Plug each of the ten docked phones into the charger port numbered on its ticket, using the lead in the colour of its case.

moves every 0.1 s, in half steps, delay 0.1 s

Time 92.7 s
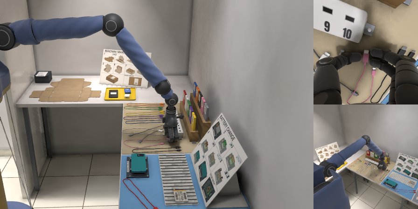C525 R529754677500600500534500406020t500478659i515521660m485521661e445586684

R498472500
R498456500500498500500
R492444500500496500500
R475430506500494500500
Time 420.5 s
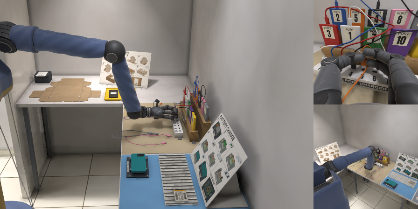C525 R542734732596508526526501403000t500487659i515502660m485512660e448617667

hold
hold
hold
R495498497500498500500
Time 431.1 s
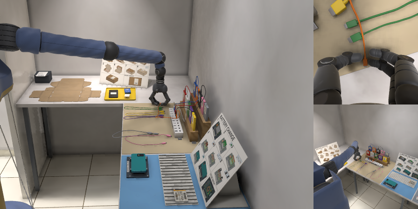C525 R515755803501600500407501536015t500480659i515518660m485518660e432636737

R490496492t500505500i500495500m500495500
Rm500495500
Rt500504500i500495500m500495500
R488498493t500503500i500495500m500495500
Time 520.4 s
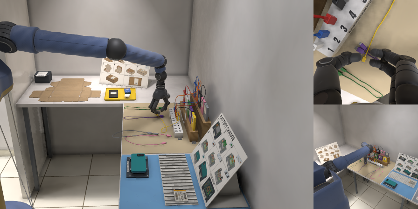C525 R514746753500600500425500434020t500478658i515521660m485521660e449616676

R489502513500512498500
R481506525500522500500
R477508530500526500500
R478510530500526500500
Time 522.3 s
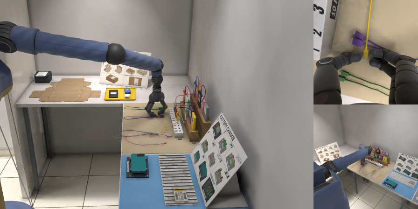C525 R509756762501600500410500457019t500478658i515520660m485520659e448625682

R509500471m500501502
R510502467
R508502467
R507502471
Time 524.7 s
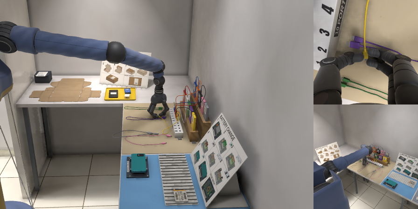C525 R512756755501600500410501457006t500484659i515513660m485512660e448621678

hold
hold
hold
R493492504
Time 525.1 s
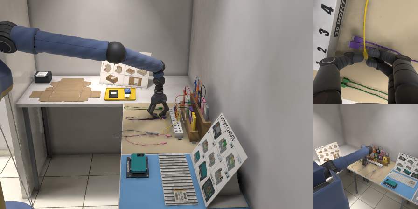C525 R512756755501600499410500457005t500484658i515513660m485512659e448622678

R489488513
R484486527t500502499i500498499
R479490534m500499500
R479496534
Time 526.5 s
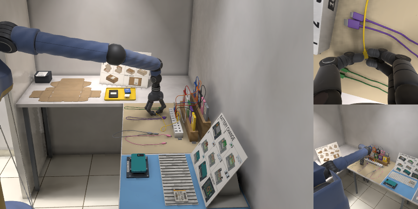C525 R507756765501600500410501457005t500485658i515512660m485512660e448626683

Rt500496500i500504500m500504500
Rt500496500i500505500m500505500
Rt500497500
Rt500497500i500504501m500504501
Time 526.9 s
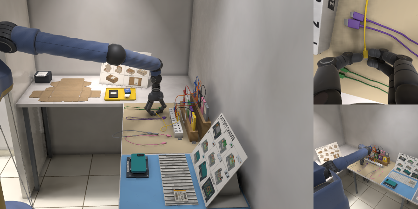C525 R507756765501600500410500457012t500481658i515515659m485515659e448626683

Ri500503501
hold
Rt500501500i500502501m500502501
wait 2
R500498492500498500500t500501500i500500501m500500501
R505498480502494500500t500503500i500498500m500498500
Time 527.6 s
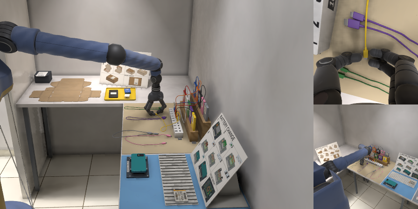C525 R507756765501600500410500457016t500479658i515518659m485518659e448626683

R511496470502490501500t500501501i500500501m500501501
R512496466500490502500
R510498475500492500500
R503500489
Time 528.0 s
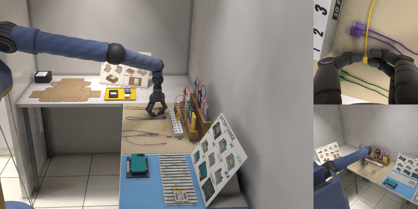C525 R510756760500600500413500451014t500481658i515517660m485518660e448624681

hold
hold
Rt500499501i500502501
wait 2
Rt500504501i500496501m500495501
R498498499t500504500m500495500
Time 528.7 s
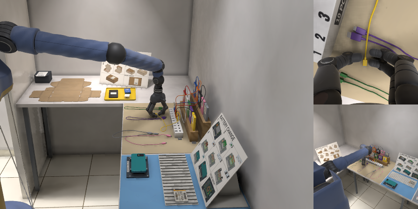C525 R510756759500600500413500450014t500481658i515518660m485518660e448623680

Rt500504500i500495500m500495500
Rt500504500i500495500m500495500
Ri500495500m500495500
Rt500498500i500495500m500501500
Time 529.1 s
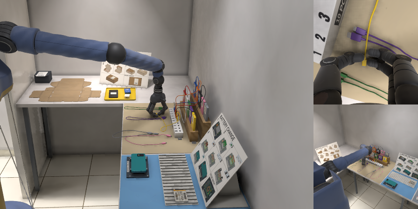C525 R511756758500600500413500450005t500485658i515512660m485513660e448623680

R496498499t500499500i500501500m500499500
Rt500503499i500499499m500497499
Rt500506497i500498498m500495498
Rt500506497i500496498m500495498
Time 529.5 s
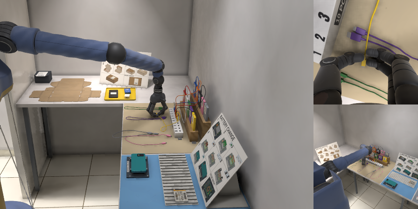C525 R510756758500600500413500450002t500486658i515510660m485511660e448623680

hold
R498496499t500502499i500499500m500497499
hold
Rt500503499i500499500m500496499
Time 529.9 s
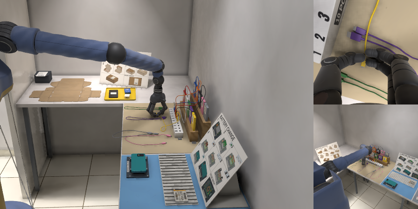C525 R510756759500600500413500450000t500488657i515507659m485510660e448623680

Rt500502499i500499500m500497499
R498490499
R498480499
R498466499
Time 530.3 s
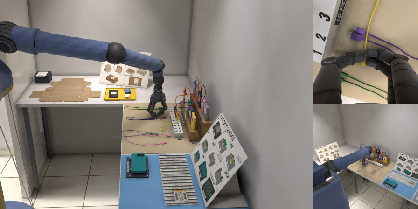C525 R510755759500600500413500450000t500488658i515508659m485510660e448623680

R498450499502498500500
R502432489501486496500
R506416474503466487500
R517414453504452481500
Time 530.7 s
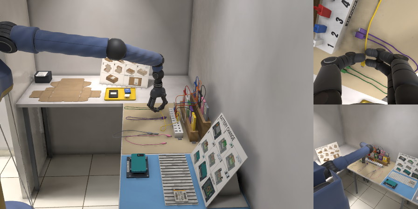C525 R511744758503600501418503443000t500488658i515508659m485509659e449616676

R530424429502444475500
R539440414501440469500e486394425
R541448408499438461500e478388427
R541452406497438455500e471388433
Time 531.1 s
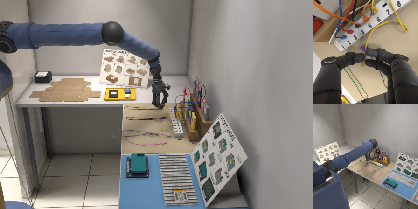C525 R519729742522597507451517415000t500488658i515508659m485509659e448592659

R542452401493440446500e467394442
R540452402492444440500e468410454
R537456409491454438500e474432469
R537460415491464438500
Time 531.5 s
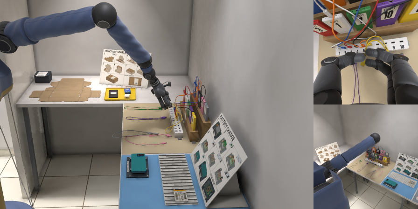C525 R530719723554582518500521402000t500488658i515508659m485509659e441568646

R534464420492470440500
R531468425493476444500
R532470428495482446500
R531470431495486446500
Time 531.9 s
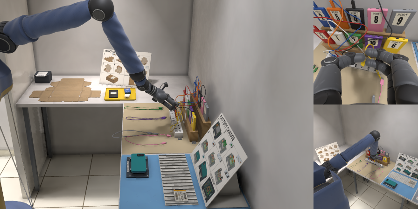C525 R538711706578556527527509404000t500488658i515508659m485509659e438559644

R534470428495490446500
R537470425497494445500
R547472429499494447500
R565482445499496455500
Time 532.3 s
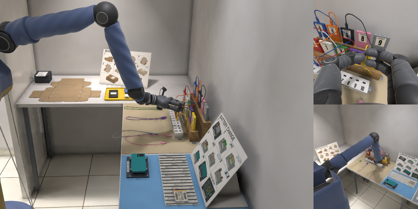C525 R547704691591525532534494406000t500488658i515508659m485509659e442567650

R580496464500498465500
R573504488501500479500
R552508504
R526502504
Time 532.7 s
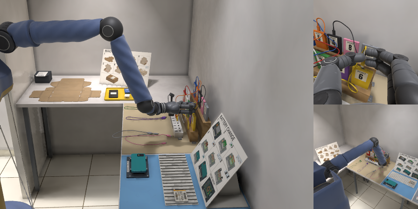C525 R564703686594507534535487407000t500488658i515508659m485509659e446585656

R504498501
hold
hold
hold
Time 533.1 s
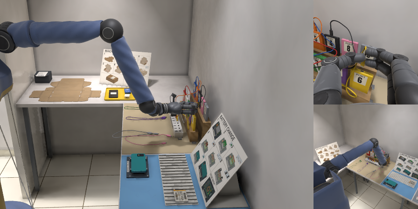C525 R565703686594506534534487407000t500488658i515508659m485509659e447588656

hold
R499498502
R499498502
R498498500
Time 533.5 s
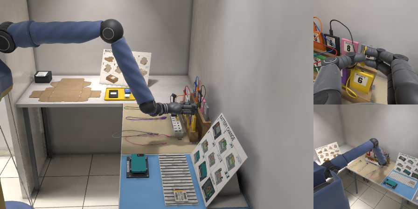C525 R566704687594506533534487407000t500488658i515508659m485509659e447588656

hold
Rm500498500
hold
R495498497496494493500
R490500492490486484500
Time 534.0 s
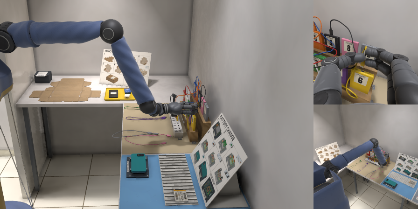C525 R566704687594506533534487407000t500488658i515508659m485509659e447589656

R490502492490486486500
R495498495494492493500
hold
hold
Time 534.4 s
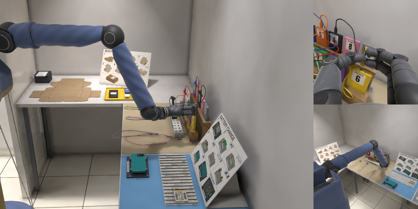C525 R565705686591501541540479411000t500488658i515508659m485508659e448595658

R496496499
hold
hold
R497496497
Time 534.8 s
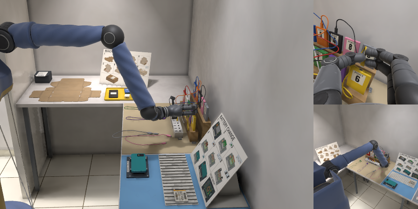C525 R565704686591501541540479411000t500488658i515508659m485508659e448596658

hold
R496494499
hold
hold
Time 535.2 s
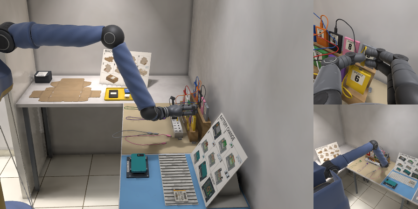C525 R565704686591501541540479411000t500488658i515508659m485508659e448596658

R498498499500498500500
R496502499500492500500
R494506499500488498500
R496508499500490498500
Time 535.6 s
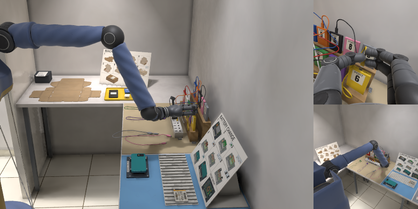C525 R564704686590501543542479412000t500488658i515508659m485508659e448597658

R498506499
R498504499
R498504500500500500500
R496504499
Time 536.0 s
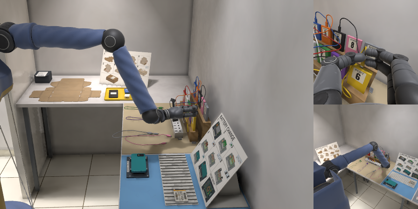C525 R564706686588500547546478414000t500488658i515508659m485508659e448601659

R496506499
R496510499
R496512499
R496514499
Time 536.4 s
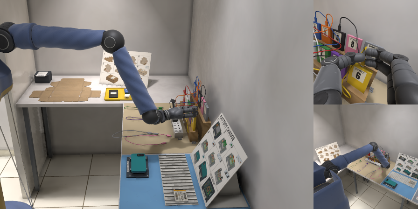C525 R564707686588500547546478414000t500488658i515508659m485509659e448602659

R496514499
R496518499
R498520499t500504498m500497499
R500498498
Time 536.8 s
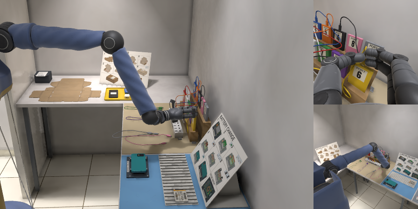C525 R564708686588500547546479414000t500487658i515508659m485509660e448604659

Rt500505497i500498499m500496498
Rt500506497i500497499
Rm500495498
Ri500497498
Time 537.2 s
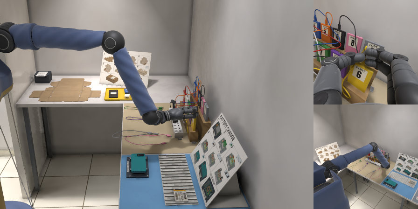C525 R565709686588501547546479414000t500487659i515507659m485509660e448603659

Rt500507496i500496498m500494497
R496494499t500508496
hold
R496498499
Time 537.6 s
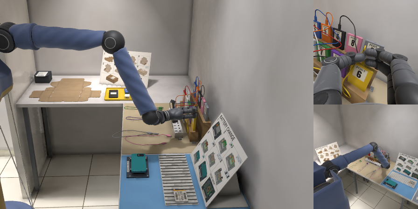C525 R564709686588501547546478414000t500488659i515506659m485509660e448602659

R496500499
hold
R498500499
hold
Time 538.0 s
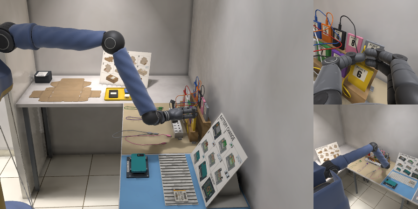C525 R564709686588501547546478414000t500488659i515506659m485509660e448603659

hold
R498496499
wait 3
Rt500508495i500496498m500493497
Rt500506496i500498498m500495497
Rt500499498i500506500m500502499
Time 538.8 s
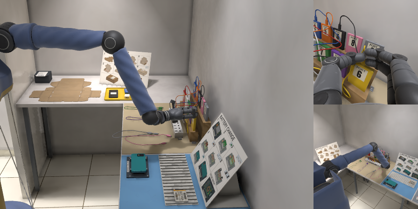C525 R564709686588501547546478414000t500488659i515505659m485509660e448603659

Rt500492499i500513501m500509500
Rt500490500i500514501m500511500
Rt500490501m500510501
Rm500505500
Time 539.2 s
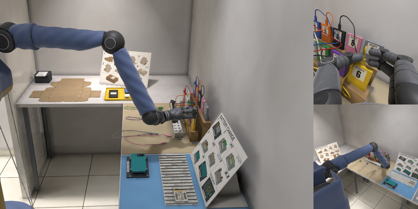C525 R564709686588501547546478414015t500480658i515518660m485518660e448603659

Rt500498500
Rt500501500
hold
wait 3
R486498495
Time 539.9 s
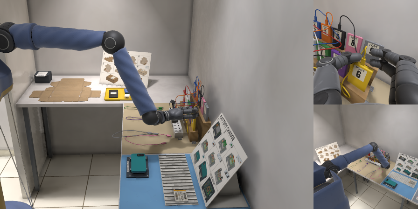C525 R564709686588501547546478414020t500478659i515521660m485521660e448603659

R472498488
R456496478
R441492469
R421490462520500514500
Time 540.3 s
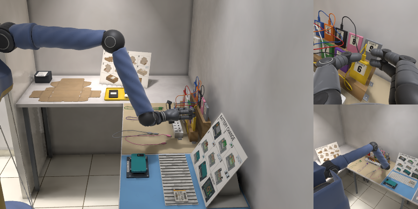C525 R558709682588501547546478414020t500478659i515521660m485521660e448602659

R400490454552500535500
R399490465567502546500
R411494491565504546500
R424498508562506543500e496474493
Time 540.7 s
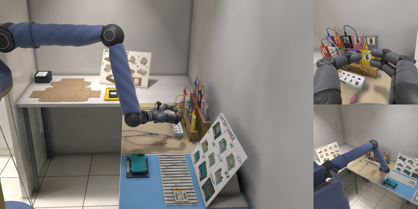C525 R538707675588508546544522413020t500478659i515521660m485521660e448595658

R440502533564508544500e494468485
R460506565568510549500
R475506584569512553500
R480506587565516554500
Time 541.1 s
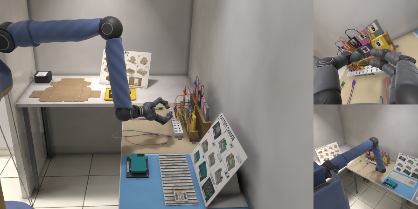C525 R527709684587518546520572434020t500478659i515521660m485521660e446585656

R483504582561518555500
R484502580559518556500
R486502578556522554500
R486502578554526555500e483464463
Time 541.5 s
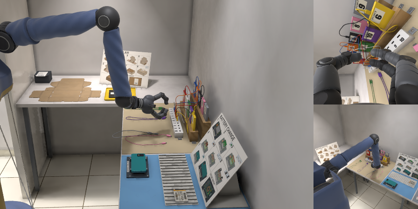C525 R524711702584531545478594475020t500478659i515521660m485521660e443573652

R486504578551528556500
R485502576546530555500
R485502576544532555500
R486504579542536556500
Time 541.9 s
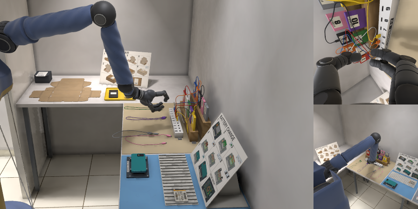C525 R520713719578547541442580518020t500478659i515521660m485521660e440566644

R487504581538540555500
R487504581536542555500
R485504584532546554500
R487506590526550555500
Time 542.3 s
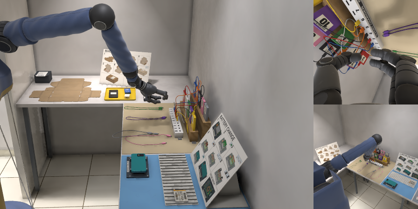C525 R518716737567565536429541557020t500478659i515521660m485521660e439568639

R486506594522550556500
R485508600518554555500
R485510607513556554500
R486510602506552550500
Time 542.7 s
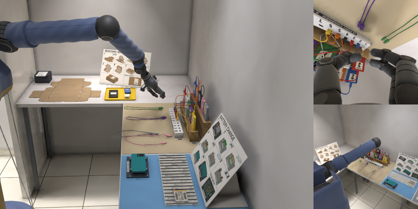C525 R514718758548584526448503585020t500478659i515521660m485521660e444582645

R486508596500546543500
R485512590497542538500
R486524578494536534500
R488538569493532531500
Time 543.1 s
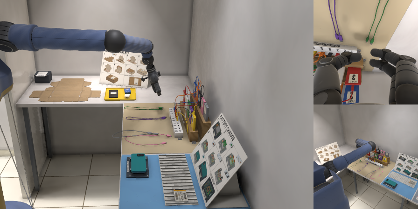C525 R511721779525596514481491598020t500478659i515521660m485521660e449603666

R490546562492530527500
R492564543490526525500
R495582520487524524500
R498590507490520519500e471568624
